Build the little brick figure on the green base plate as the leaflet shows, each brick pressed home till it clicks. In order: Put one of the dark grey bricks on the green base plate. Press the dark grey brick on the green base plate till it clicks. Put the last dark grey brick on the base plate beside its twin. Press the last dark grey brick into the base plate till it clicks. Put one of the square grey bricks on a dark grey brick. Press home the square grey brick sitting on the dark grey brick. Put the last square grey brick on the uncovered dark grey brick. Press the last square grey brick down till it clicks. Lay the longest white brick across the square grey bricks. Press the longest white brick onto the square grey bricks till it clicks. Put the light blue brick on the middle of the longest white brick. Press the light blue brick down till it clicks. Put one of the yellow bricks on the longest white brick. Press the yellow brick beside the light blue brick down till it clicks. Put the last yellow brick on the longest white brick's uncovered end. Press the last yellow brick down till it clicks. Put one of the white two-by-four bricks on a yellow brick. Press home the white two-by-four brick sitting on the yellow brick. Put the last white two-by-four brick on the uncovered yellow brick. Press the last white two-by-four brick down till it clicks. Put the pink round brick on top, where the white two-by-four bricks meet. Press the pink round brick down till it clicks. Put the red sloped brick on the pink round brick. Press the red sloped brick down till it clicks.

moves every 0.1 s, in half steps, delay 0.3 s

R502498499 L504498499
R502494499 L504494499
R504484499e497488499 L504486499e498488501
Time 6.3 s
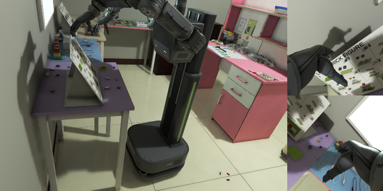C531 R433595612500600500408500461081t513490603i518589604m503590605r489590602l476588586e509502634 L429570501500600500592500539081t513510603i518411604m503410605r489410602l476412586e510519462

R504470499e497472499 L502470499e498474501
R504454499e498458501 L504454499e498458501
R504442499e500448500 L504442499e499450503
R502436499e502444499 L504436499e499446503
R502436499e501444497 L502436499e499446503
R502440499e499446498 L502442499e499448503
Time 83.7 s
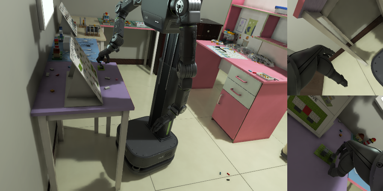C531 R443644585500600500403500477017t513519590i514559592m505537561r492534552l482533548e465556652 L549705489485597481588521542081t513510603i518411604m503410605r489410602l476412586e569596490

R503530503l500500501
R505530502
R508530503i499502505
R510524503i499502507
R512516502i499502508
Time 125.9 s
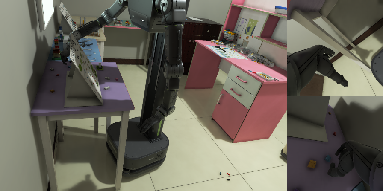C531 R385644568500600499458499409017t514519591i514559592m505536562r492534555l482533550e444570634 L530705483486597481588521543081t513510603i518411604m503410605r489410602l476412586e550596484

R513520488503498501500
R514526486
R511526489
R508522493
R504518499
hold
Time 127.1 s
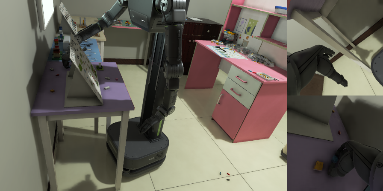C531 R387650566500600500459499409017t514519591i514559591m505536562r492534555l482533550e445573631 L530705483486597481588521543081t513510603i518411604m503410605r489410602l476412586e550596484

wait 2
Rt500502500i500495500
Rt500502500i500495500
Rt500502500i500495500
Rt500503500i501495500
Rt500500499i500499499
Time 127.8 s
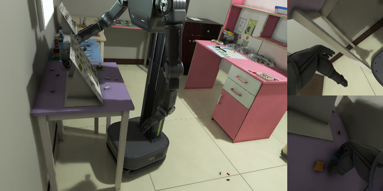C531 R387650566500600500459500409008t515524591i515552592m505536562r492534555l482533550e445573630 L530705483486597481588521543081t513510603i518411604m503410605r489410602l476412586e550596484

Rt500502498i500497498m500500499r500500499l500500499
Rt500504497i500496497m500500497r500500497l500500498
R502496499l501500498
R502492499t501504499i501495499m500500497l501500498
R508478503500496500500i501495498m500500497r500500498l501500498
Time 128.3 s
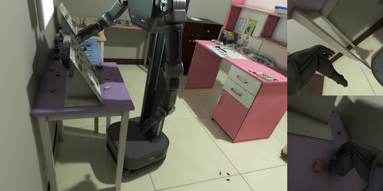C531 R387650566500600500459500409006t514525590i515550591m505536561r492534554l482533549e445573630 L530705483486597481588521543081t513510603i518411604m503410605r489410602l476412586e550596484

R518458508498486501500r500500498l500500498
R538442519498476501500m500500497r500500498l500500498
R565438532496468501500
R587446540496466500500m500500498r500500498l500500498
R602456545496464500500
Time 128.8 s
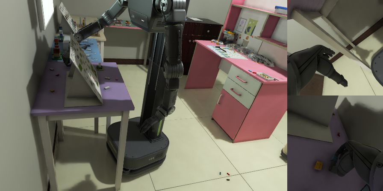C531 R389645567499600499465499406005t515525590i515550591m505536556r492534551l482533546e445569635 L530705483486597481588521543081t513510603i518411604m503410605r489410602l476412586e550596484

R611468540497466499500m500501498r500501498l500501498
R616474531497466499500
R619480521497466499500
R621484512497466499500
R617494507499464498500r499501499l500501499
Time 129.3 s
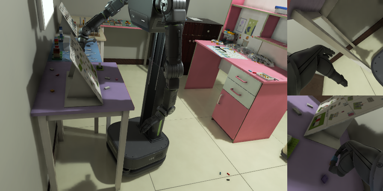C531 R409636576499600497489497401006t515525590i515550591m505537553r492535548l482534544e448552649 L530705483486597481588521543081t513510603i518411604m503410605r489410602l476412586e550596484

R607508502499460498500
R586524500499464498500
R558538500499472498500
R532538500499482498500
R516526498
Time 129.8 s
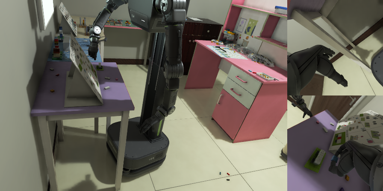C531 R433636578500600496516496401006t515525590i515550591m505537553r491535547l482535543e449545653 L530705483486597481588521543081t513510603i518411604m503410605r489410602l476412586e550596484

hold
R502502499
hold
hold
R503502501501500502500
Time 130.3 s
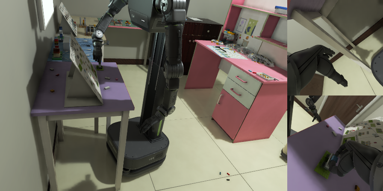C531 R437641578501600495523495403006t515525590i515550591m505537553r491535547l482535543e452550652 L530705483486597481588521543081t513510603i518411604m503410605r489410602l476412586e550596484

R504506500
R504508499
hold
R500504496
R500504496
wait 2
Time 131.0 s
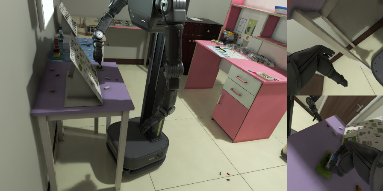C531 R437642578500600496523496403006t515525590i515550591m505537553r491535547l482535543e453551652 L530705483486597481588521543081t513510603i518411604m503410605r489410602l476412586e550596484

hold
hold
R500502500
R499504498
hold
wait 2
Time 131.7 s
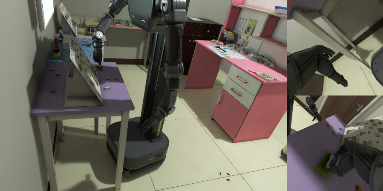C531 R437642577500600496523496403006t515526590i515550591m505537553r491535547l482535543e453552652 L530705483486597481588521543081t513510603i518411604m503410605r489410602l476412586e550596484

R501502497t499502500i500497499
R501500497t500500501i500499500
Rt500499500i500501500
Rt500498500i500502500
R500498500t500497501i500503500
R500494500t500496501i500503500
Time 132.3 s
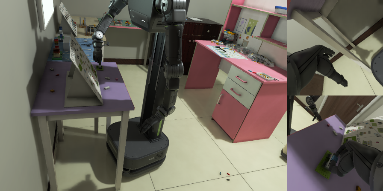C531 R437642577500600496523496403007t515525590i515551592m505537553r491535547l482535543e453552652 L530705483486597481588521543081t513510603i518411604m503410605r489410602l476412586e550596484

R500480500503500501500t499493501i499508500m500499503r500500502l500499503
R500470504504500500500t499495500i499506500m500500505r500499503
R497472519507500501500t499499500m500500505r500498504l500498505
R494486533507500501500m500500505r500499504l500500503
R493504531m500500504r500500503l500500503
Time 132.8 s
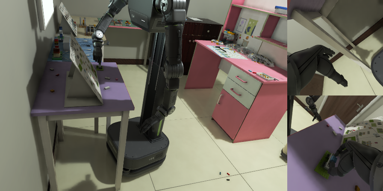C531 R437640578500600497523497403017t515518591i514558591m505537556r491535549l482534545e451549652 L530705483486597481588521543081t513510603i518411604m503410605r489410602l476412586e550596484

R497516519m500500503r500501503
R498522505502500499500m500500502r500500502
R500524500r500500502l501500501
R500526500
R501530502
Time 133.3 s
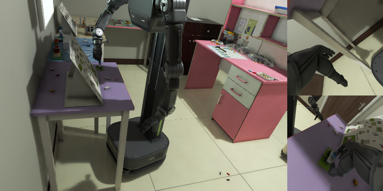C531 R435640582500600500523500403016t514519591i514559590m505537562r491534554l481534549e450546653 L530705483486597481588521543081t513510603i518411604m503410605r489410602l476412586e550596484

R500530506i499503505l500499501
R499528507
R500522511i498505509
R500516511i498506510
R501506513i498507511
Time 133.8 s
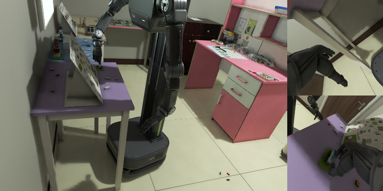C531 R436641581500600499523499403015t514519591i515556585m505537562r491534555l482533550e452549653 L530705483485597481588522543081t513510603i518411604m503410605r489410602l476412586e550596484

R503498512i498507510
R502488510i498507509
R502482506
R503486503i499506504
R502492499
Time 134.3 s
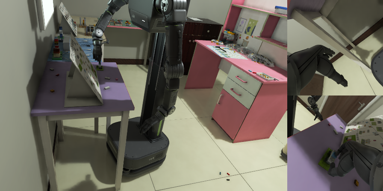C531 R436639582500600499523499403016t514519591i514559593m505537562r491534555l482533550e450545653 L530705483485597481588521543081t513510603i518411604m503410605r489410602l476412586e550596484

Ri501497496
Ri501495495
hold
Ri500498498
R488490496500502500500i500500499
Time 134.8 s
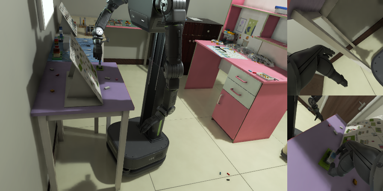C531 R436638583500600500523500403017t514519591i514561594m505537562r491534555l482533550e449543653 L530705483486597481588521543081t513510603i518411604m503410605r489410602l476412586e550596484

R468476491500508500500
R438472484500516500500
R406484475500522500500
R385498471498524501500
R374508466498526501500
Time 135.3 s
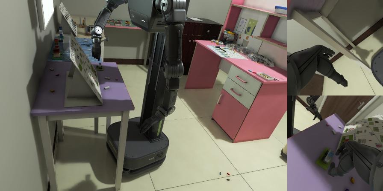C531 R431635582500600500520500402016t514520591i514560592m505537562r491534555l482533550e447541653 L530705483486597481588521543081t513510603i518411604m503410605r489410602l476412586e550596484

R373514467498526501500
R372522465498526501500
R391532470501524502500
R427546480501520502500
R461544490501514502500
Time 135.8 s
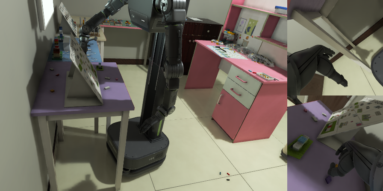C531 R405636575501600499501499400016t514519591i514560592m505537562r491534555l482533550e447558645 L530705483486597481588521543081t513510603i518411604m503410605r489410602l476412586e550596484

R485530495
R497512499
hold
hold
R510512498
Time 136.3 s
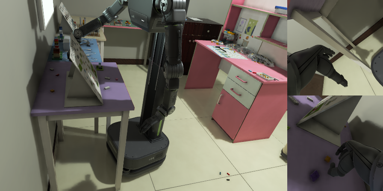C531 R395644572500600499492499400016t514519591i514560592m505537562r491534555l482533550e445567638 L530705483486597481588521543081t513510603i518411604m503410605r489410602l476412586e550596484

R516524496501502502500
R517530495
R516528496
R510524498
R506518498
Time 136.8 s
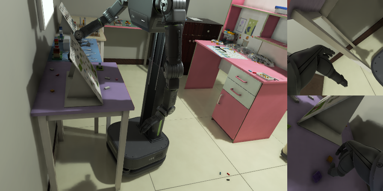C531 R397647572500600499491499400016t514519591i514560592m505537562r491534555l482533550e446568637 L530705483486597481588521543081t513510603i518411604m503410605r489410602l476412586e550596484

hold
R502504499
hold
hold
Rt500503500i500497500
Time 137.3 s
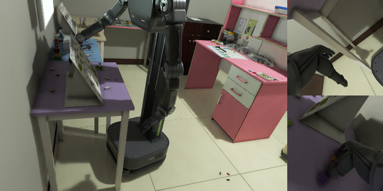C531 R398650571499600499491499400016t514519591i514560591m505537562r491534555l482533550e447570636 L530705483486597481588521543081t513510603i518411604m503410605r489410602l476412586e550596484

Rt500505500i500495500
hold
Ri500495501
Ri501495501
Rt501501500i501495500
Rt501502500i501495500
Ri500497500
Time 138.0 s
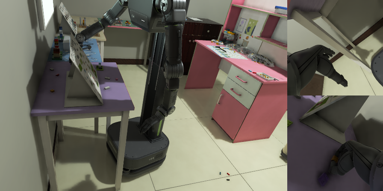C531 R398650571499600499491499400008t514524591i515553592m505537562r491534555l482533550e447570636 L530705483486597481588521543081t513510603i518411604m503410605r489410602l476412586e550596484

Rt500501499i500498499l501500499
Rt500504497i501496497m500500497r500500498l501500498
hold
R500494500t500505498i500495498r500500498l501500498
R503488501500502500500m500500497r500500498l501500498
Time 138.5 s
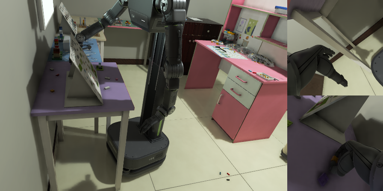C531 R398650572499600499491499400006t515525590i515550591m505537562r491534555l482533549e447570636 L530705483486597481588521543081t513510603i518411604m503410605r489410602l476412586e550596484

R517476506500512500500r500500498
R536472514498522501500i501495498m500500497r500500498l500500498
R557480524498530501500m500500497r500500498l500500498
R569494537498536501500
R560502543498538501500m500500498r500500498l500500498
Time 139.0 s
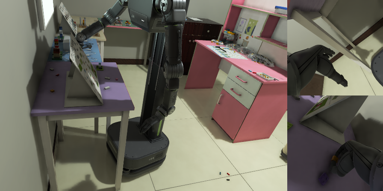C531 R399648572499600500487500401006t514526590i515550592m505537557r492534552l483533547e448569637 L530705483486597481588521543081t513510603i518411604m503410605r489410602l476412586e550596484

R543500543496542501500
R530498537496542501500
R523494532498542501500m500501499r500501498l500501499
R527492524498542501500
R532490515500544500500
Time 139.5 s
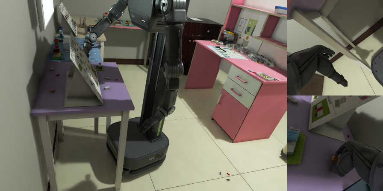C531 R411647581498600498458497409006t514526590i515550592m505537554r492534549l482533544e458560650 L530705483486597481588521543081t513510603i518411604m503410605r489410602l476412586e550596484

R541486505500544500500
R548484496501546502500
R555480491501544502500
R560476489501544502500
R563472492501544502500
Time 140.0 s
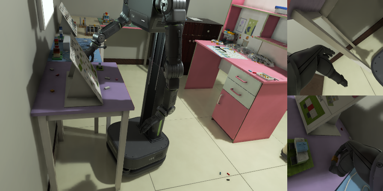C531 R418644584498600498432497427006t514526590i515550592m505538553r492535548l482534543e483569648 L530705483486597481588521543081t513510603i518411604m503410605r489410602l476412586e550596484

R565470495501544502500
R560476500501544502500
R551484503501544502500e609500417
R535504501501544502500e580504420
R520518501501542502500e553510429
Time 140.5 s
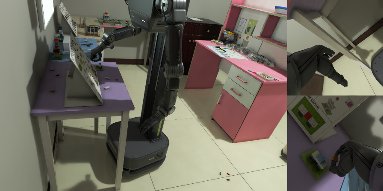C531 R431639583496600499412495453006t514526590i515550592m505538553r492535548l482534543e514575633 L530705483485597481588521543081t513510603i518411604m503410605r489410602l476412586e550596484

R506520500500528500500e529510449
Re513506473
R500504500500504500500
hold
hold
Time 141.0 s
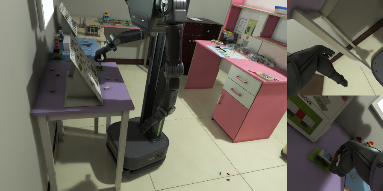C531 R436641583495600500403495477006t514526590i515550592m505538553r492535548l482534543e525576620 L530705483485597481588521543081t513510603i518411604m503410605r489410602l476412586e550596485

hold
hold
R497500499
R497502499
R497502499
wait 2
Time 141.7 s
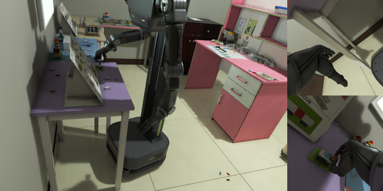C531 R436641583495600500403495477006t514526590i515550592m505538553r492535548l482534543e525576619 L530705483485597481588521543081t513510603i518411604m503410605r489410602l476412586e550596485

R500500496498502501500e498502501
R501502493498504501500e498502501
R501504491e497502503
R500504494e492502507
R498506494e489502511
R497506497e486502514
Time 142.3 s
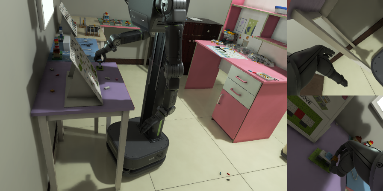C531 R436641582494600499402494479006t514526590i515550592m505538553r492535548l482534543e525577619 L530705483486597481588521543081t513510603i518411604m503410605r489410602l476412586e550596484

Re486500514
R496502500e487498516
R498502501e489498515
R500502500e490496517
Re490496517
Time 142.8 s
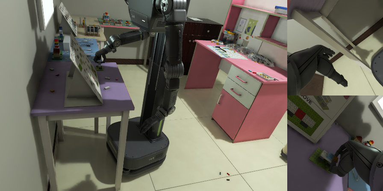C531 R436642581494600499402494479006t514526590i515550592m505538553r492535548l482534543e523577622 L530705483485597481588521543081t513510603i518411604m503410605r489410602l476412586e550596484

hold
Re487498516
R498502501t500504499i501494497m500500499r500501499l500501500
hold
Re494500507
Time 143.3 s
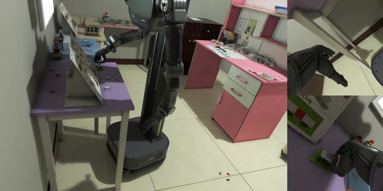C531 R436642581494600499402494479006t514526590i515550592m505538553r492535548l482534543e521576625 L530705483485597481588521543081t513510603i518411604m503410605r489410602l476412586e550596484

hold
hold
hold
Rt501503499i501496498e496498506
R500500500t500501500i500499500
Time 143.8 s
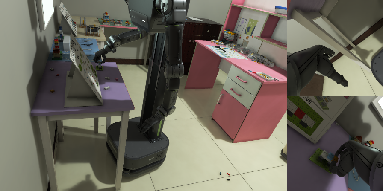C531 R435642582494600499402494479006t514526590i515550591m505538552r492536547l482535543e519576627 L530705483485597481588521543081t513510603i518411604m503410605r489410602l476412586e550596484

Rt500499500i500501500e491496510
R499498498t500498500i500501500
Rt500498500i500502500
R500494500t500497500i500502500
R500482500500502496500t499494501i499507500m500500502r500499501l500500501
